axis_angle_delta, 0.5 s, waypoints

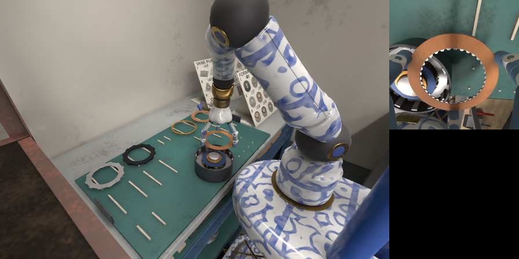R 390 -65 102, 2 0 -100, -40 -91 -1, 123, tips 0 -71 147, 59 34 147, -61 35 147. Base. Camera 40 482 562, 55 -63 -54, -76 -65 -1

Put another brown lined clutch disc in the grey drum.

position: -3.5 7.2 0.1; rotation: 0.50 0.86 0.06 0.5; gripper: 10.8; thumb: 0.0 0.8 0.1; index: -1.2 -0.7 0.2; middle: 1.1 -0.7 0.2
base: 0.0 0.0 0.0
